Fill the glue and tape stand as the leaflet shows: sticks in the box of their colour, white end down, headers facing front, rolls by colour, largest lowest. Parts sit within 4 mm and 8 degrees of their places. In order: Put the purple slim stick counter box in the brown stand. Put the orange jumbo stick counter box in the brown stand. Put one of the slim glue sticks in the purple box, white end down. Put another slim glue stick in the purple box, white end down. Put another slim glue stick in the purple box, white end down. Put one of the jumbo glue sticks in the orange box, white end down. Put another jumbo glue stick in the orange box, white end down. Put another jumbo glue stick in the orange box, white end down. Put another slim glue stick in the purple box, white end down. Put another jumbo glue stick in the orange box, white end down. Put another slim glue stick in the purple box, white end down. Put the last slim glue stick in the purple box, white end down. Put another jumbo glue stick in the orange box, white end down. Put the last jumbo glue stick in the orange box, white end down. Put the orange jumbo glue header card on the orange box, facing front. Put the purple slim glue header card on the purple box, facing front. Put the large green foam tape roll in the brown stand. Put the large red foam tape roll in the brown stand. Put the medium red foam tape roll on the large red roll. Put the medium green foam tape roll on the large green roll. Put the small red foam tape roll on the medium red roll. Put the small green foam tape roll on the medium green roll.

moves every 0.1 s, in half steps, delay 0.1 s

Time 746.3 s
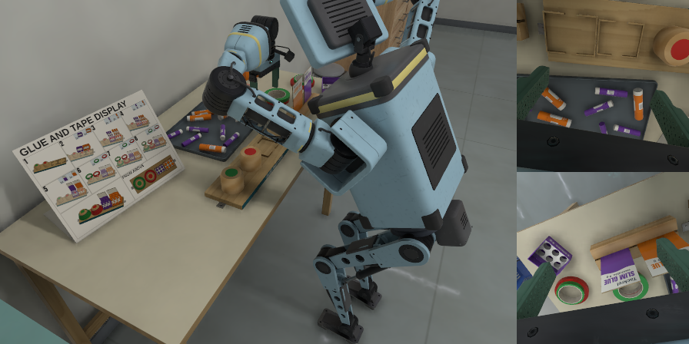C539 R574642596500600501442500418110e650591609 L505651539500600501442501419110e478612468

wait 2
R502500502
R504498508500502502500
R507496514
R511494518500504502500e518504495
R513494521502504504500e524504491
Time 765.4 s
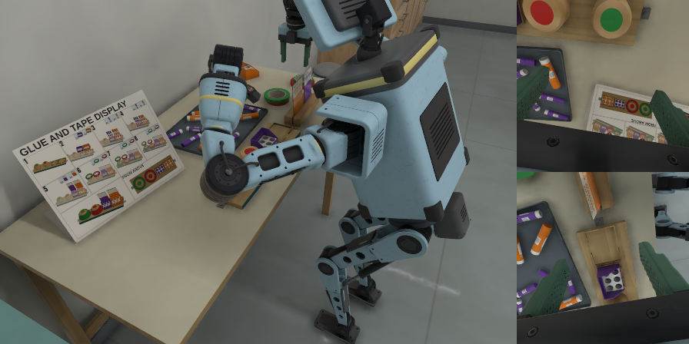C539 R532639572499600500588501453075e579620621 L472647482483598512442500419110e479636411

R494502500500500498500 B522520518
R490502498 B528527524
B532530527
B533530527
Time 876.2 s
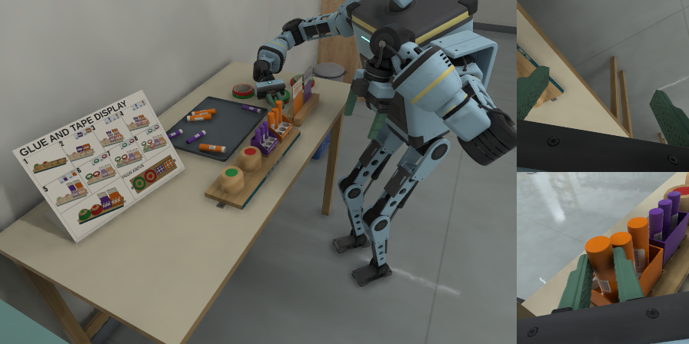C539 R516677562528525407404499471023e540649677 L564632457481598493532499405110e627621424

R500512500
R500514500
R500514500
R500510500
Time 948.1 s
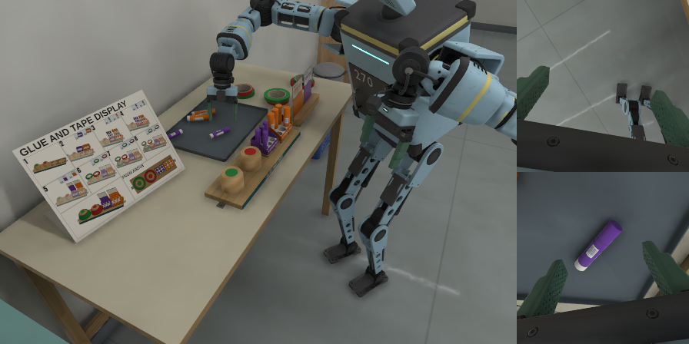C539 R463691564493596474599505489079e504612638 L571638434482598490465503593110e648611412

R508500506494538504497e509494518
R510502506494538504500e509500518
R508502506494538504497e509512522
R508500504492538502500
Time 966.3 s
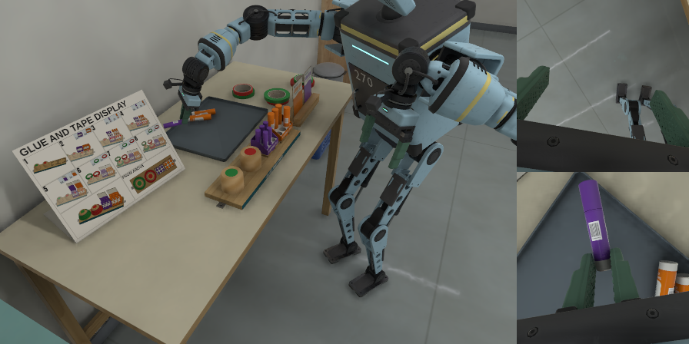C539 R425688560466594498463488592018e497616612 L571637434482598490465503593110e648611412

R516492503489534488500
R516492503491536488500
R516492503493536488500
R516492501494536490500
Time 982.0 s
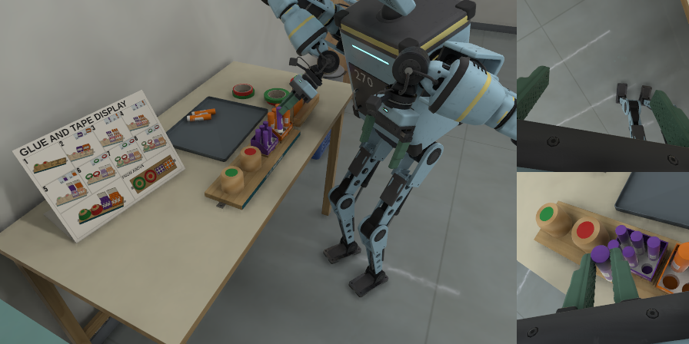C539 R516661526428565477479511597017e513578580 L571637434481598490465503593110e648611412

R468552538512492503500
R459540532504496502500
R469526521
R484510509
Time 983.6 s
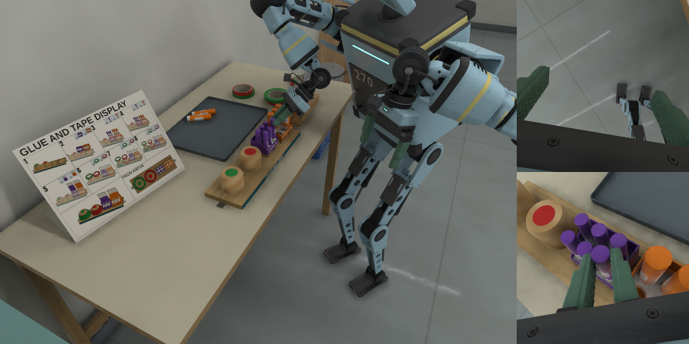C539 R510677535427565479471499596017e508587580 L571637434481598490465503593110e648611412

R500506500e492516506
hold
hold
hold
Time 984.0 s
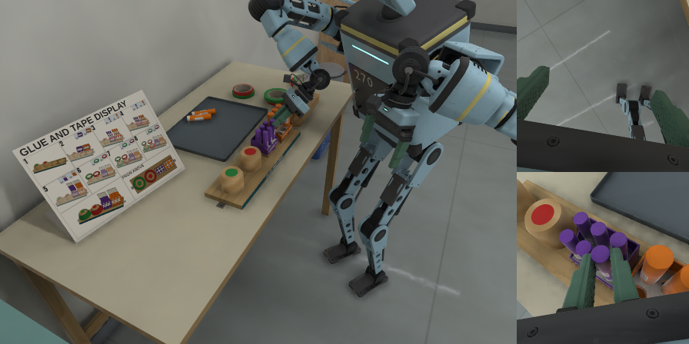C539 R509678535427565478471500596017e506590581 L571637434481598490465503593110e648611412

R500508500
R500514500
R500516500
R500512500e490524504
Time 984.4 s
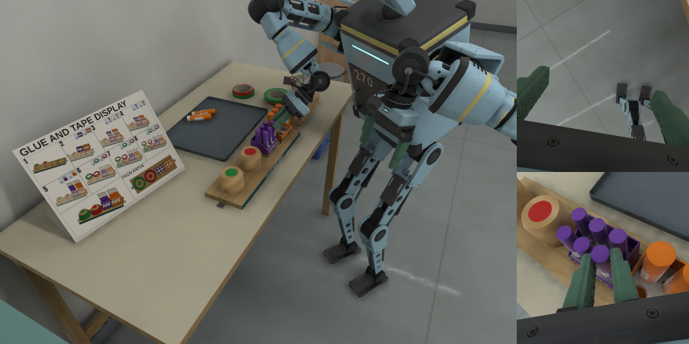C539 R509680535427565479471499596017e506592581 L571637434481598490465503593110e648611412

R500508500e488528511
R500506500500500500510e490522508
R500504500500500500506e494512504
hold
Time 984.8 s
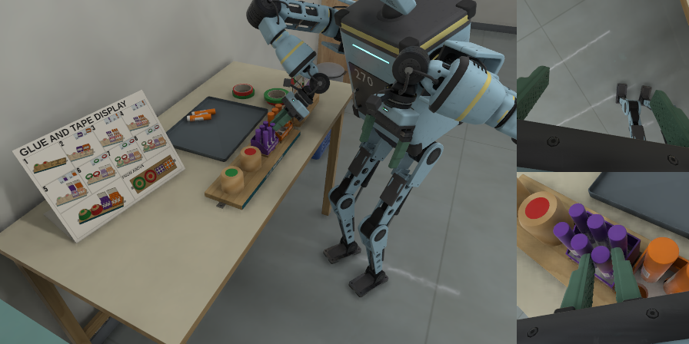C539 R510682535427565479471499596027e504596582 L571638434482598490465503593110e648611412

hold
hold
hold
R506480502
R514458501
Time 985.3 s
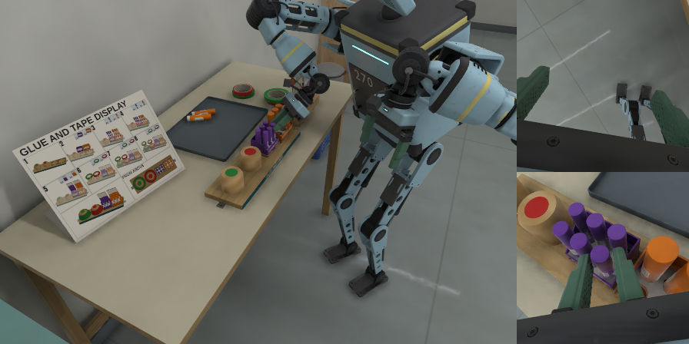C539 R509682535427565479471499596023e504597582 L571637434481598490465503593110e648611412

R526442491494504498500
R535438472490508496509
R539450444482516493500
R538468418475522489500e521502441
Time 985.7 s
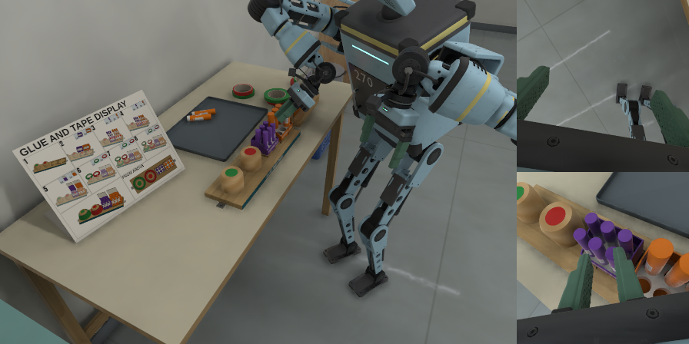C539 R515670533427565478474504596029e506590582 L571637435481598490465503593110e648611412

R536478412473524489500
R532478414471524489500
R526478421472524491500
R519482427472526491500
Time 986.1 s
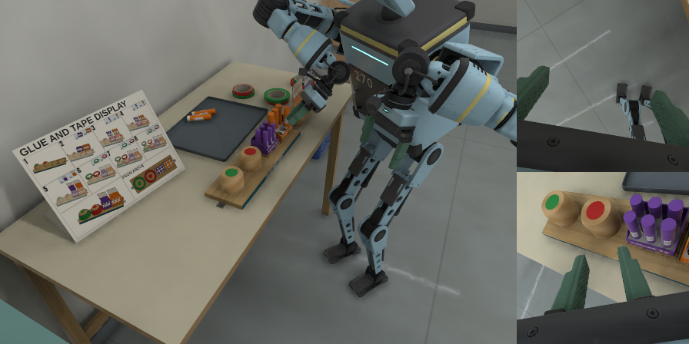C539 R523664514428566478493524597032e511592570 L571637434482598490465503593110e648611412

R507482436474526491500
R497482442474526493500
R484484455474528495500
R469488469476530495500e502508494
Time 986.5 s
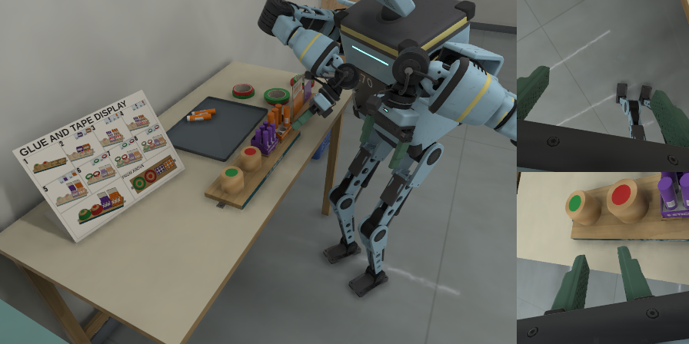C539 R525660499428566479514543589032e514596561 L571637434482598490465503593110e648611412

R459490482476528495500e494506506
R452496492476528493500e485512517
R448502502476528491500e479518523
R446500509474528491500e476512533
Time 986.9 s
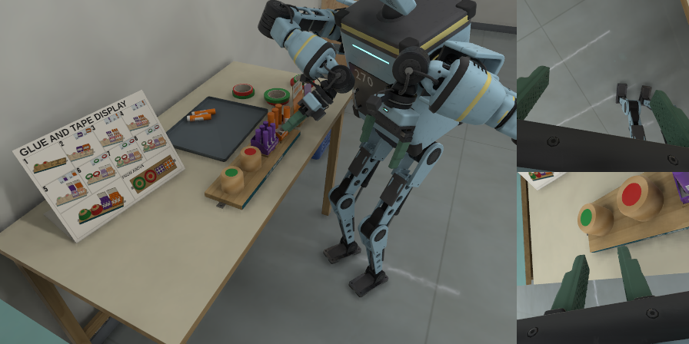C539 R516658495426566483534558574032e513599561 L571638434482598490465503593110e648611412

R445504515476526491500
R443508519475526489500
R441508523475526489500
R439510527475526487500
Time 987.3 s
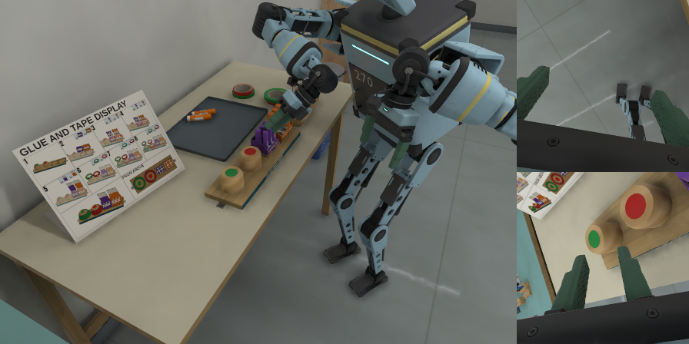C539 R504659498428568486553567553032e508602569 L571637434481598490465503593110e648611412

R439512531475528487500
R440514535475528487500
R440516541477526489500
R438516545477528489500e481518561
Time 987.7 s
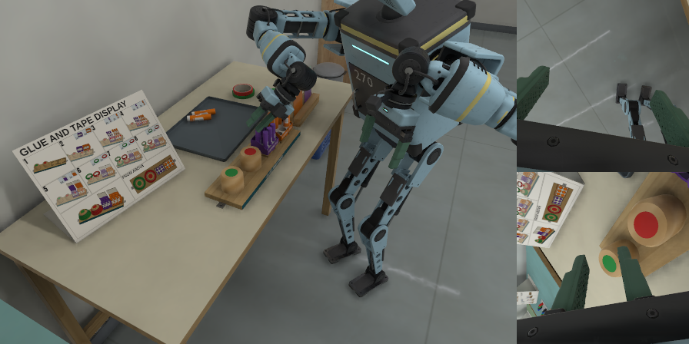C539 R491661504432572487568568527032e502608581 L571637434481598490465503594110e648611412

R438516549477528489500e485516563
R440520553477528489500e487520565
R439522557477528489500
R439524563477530489500
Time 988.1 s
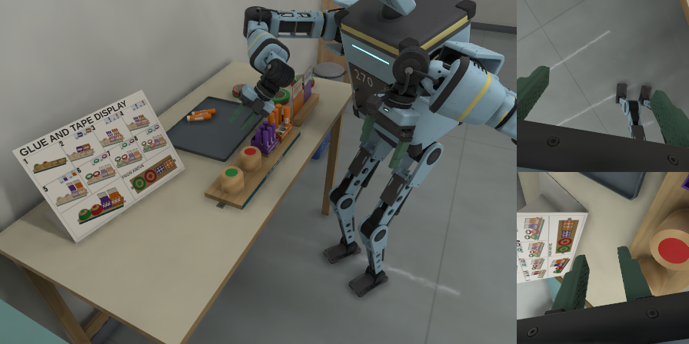C539 R477665515436576488576565500032e498612595 L571637434481598490465503593110e648611412

R439522567477530489500
R439526569479530489500
R443526573479530489500e503518568
R447526575479530489500e507514570
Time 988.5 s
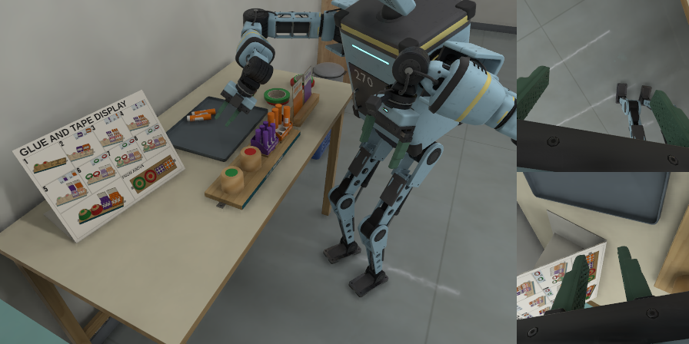C539 R464670529440579489578555471032e497618611 L571637434481598490465503594110e648611412

R454526578479530489500e511516570
R460526580479530489500
R468528582481530489500
R476526583482530491500
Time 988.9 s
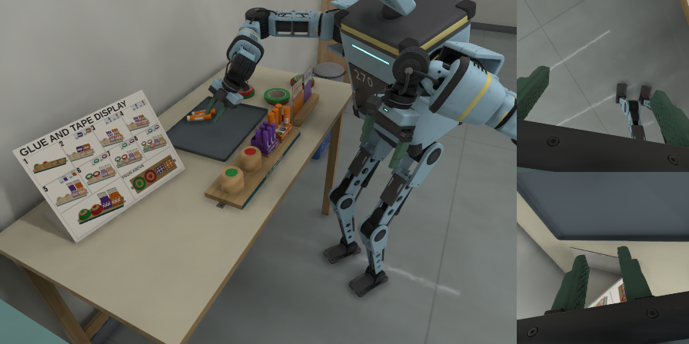C539 R454676546445583489573542446032e499622626 L571637434481598490465503593110e648611412

R482526585480530491500
R488526589481532489500e529506571
R494524590481532489500e531502567
R500524588481532489500
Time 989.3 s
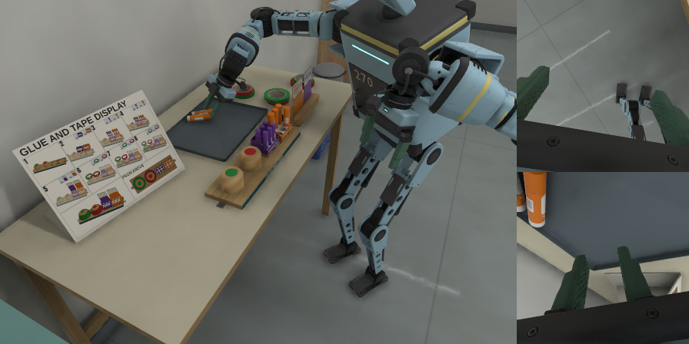C539 R449682565449585490560527425032e505625641 L571637434481598490465503594110e648611412

R506526592483532489500
R510524594483532489500
R514524587483530489500
R514520577486526491500
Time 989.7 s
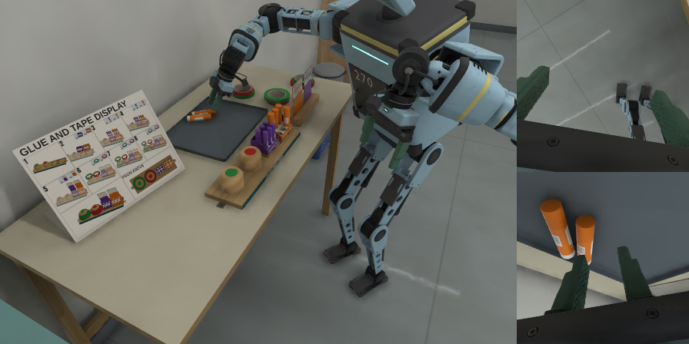C539 R450687586454588490541511409032e514626656 L571637434481598490465503594110e648611412

R511516562490520494500
R508512540494514496500
R503506518496506496500
hold
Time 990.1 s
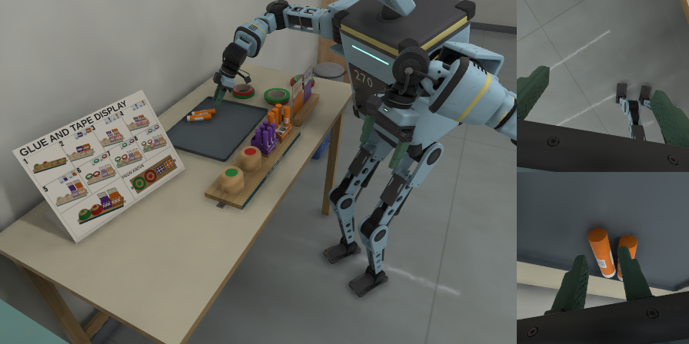C539 R453691599457589489526501404032e521626665 L571637434481598490465503593110e648611412

hold
R500500500
R500500500500500502500
R496502500500500506500
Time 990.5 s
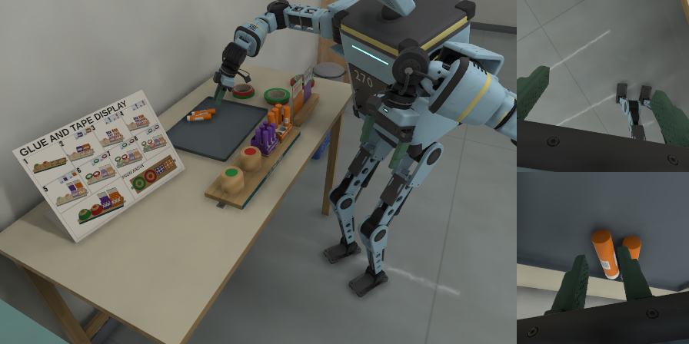C539 R453691600457590488526500403032e522626665 L571637434481598490465503593110e648611412

R492506498499500512500
R490510496495500516500
R490510496495500516500
R488508497495500518500
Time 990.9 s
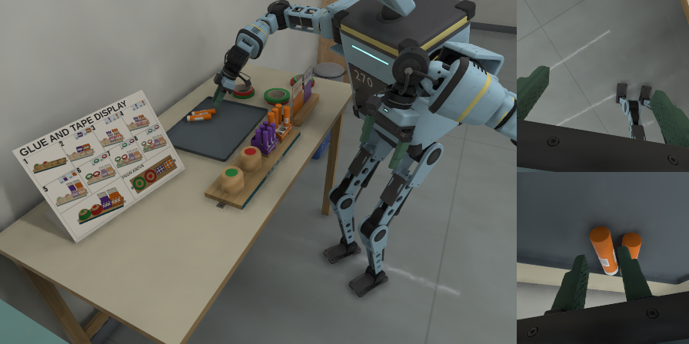C539 R451693599449585487525500403032e522627666 L571637434481598490465503594110e648611412

R488512497495500518500
R490520498497500516500
R494528498497500512500
R496532498
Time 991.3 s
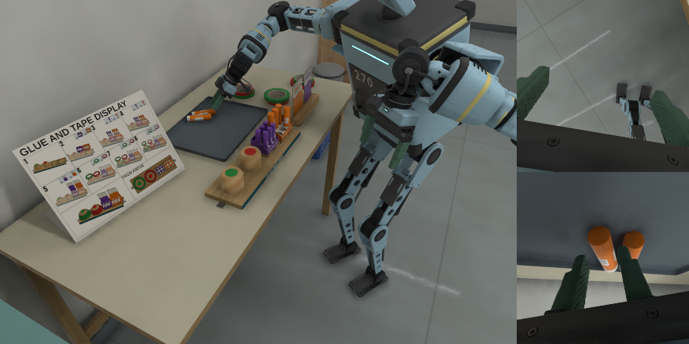C539 R449696599439578484525501403032e523628666 L571637434481598490465503593110e648611412

R498530500
R500518500e494498494
hold
hold
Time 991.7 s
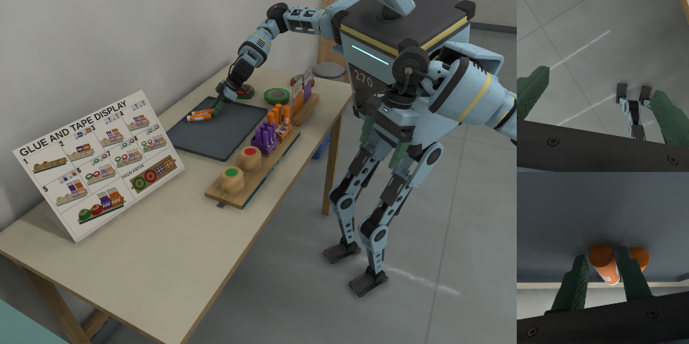C539 R448701599438577484525500403032e522630665 L571637434481598490465503593110e648611412

hold
R500502500500500500496
hold
R500500500500500500496
hold
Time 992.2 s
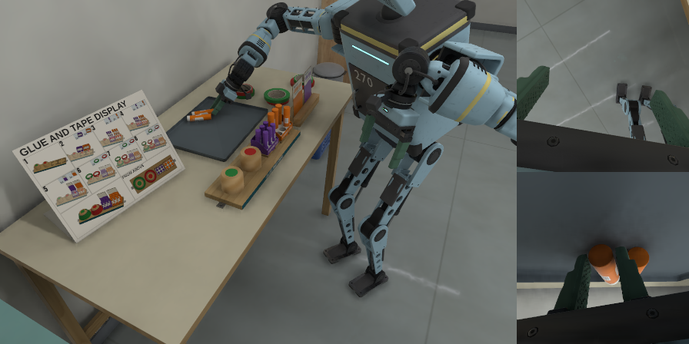C539 R448701599438577484525500403028e522629665 L571637434481598490465503593110e648611412

R500500500500500500496
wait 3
R500500500500500500496
hold
hold
R500480500
R500456500502500500500
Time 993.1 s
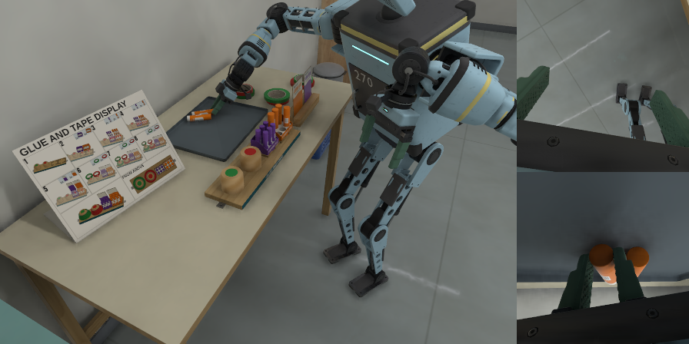C539 R448701599438577484525500403023e522629665 L571637434481598490465503593110e648611412

R502430498506498500500
R506412498510496500500
R510400496516492499500
R512396491522490497500
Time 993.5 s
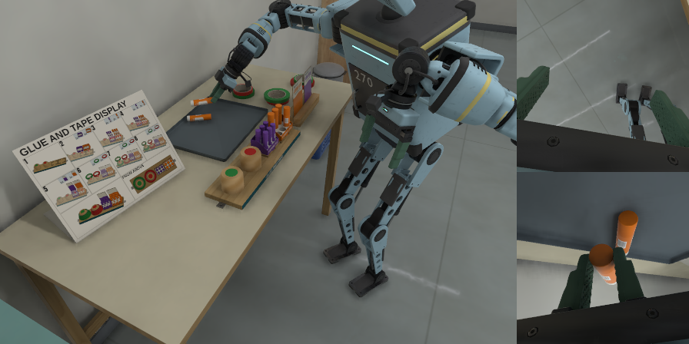C539 R450685598438578487528505404023e524626667 L571637434481598490465503593110e648611412

R518396489526488495500
R525400483530486495500
R533408478532484494500
R539420474532482492500e471470469
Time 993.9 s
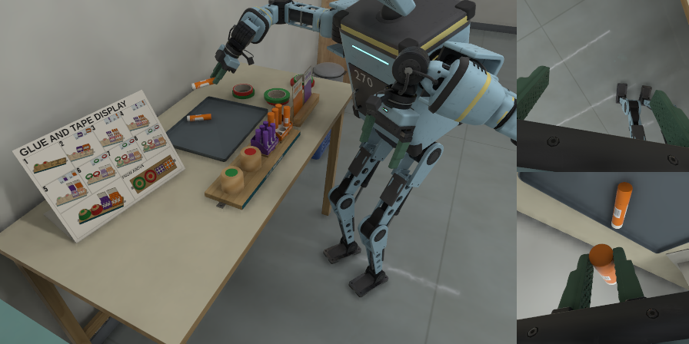C539 R455662595442581496538523410023e522622666 L571637434482598490465503593110e648611412

R545434470532482492500
R548444466532484492500
R554456463532484490500
R556464461532482490500
